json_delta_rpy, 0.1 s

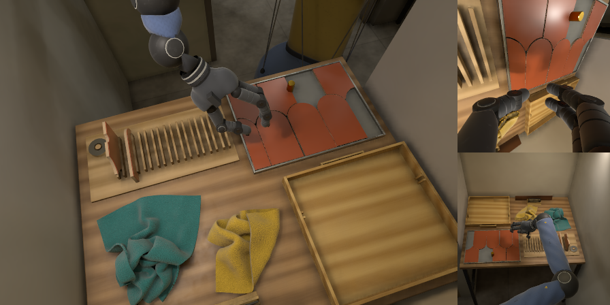R 851 103 107, -14 63 -76, -63 54 56, 31, tips 0 -20 177, 15 33 178, -15 34 178. Base. Camera 1184 265 711, -36 -25 -90, -52 85 -3

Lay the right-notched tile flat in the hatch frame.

{"arm": {"position": {"x": 13.7, "y": -15.3, "z": 11.5}, "rotation": {"roll": -1.5, "pitch": -2.0, "yaw": 0.0}, "grip": 0.13, "index": {"index_x": 0.0, "index_y": -3.8, "index_z": 0.0}, "middle": {"middle_x": 0.0, "middle_y": -3.8, "middle_z": 0.0}}}
